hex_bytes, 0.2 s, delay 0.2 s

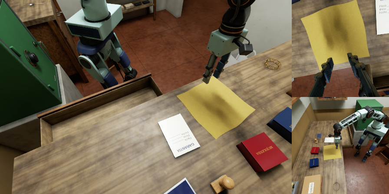R 251 423 389, 3 100 -8, -87 -1 -49, 46. Camera 1418, -3 82 57, 100 4 0

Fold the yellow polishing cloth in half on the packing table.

8C86788F87F59617CC95A
